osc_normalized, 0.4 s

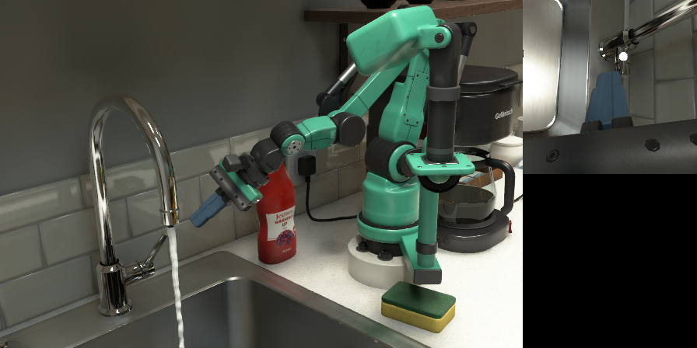R 303 124 1064, 75 13 -64, 63 -39 66, 0. Camera 145 978 1412, 7 -95 -31, -100 -6 -4

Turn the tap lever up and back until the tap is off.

[0.118, 0.031, -0.198, 0.000, 0.000, 0.000, 1.00]
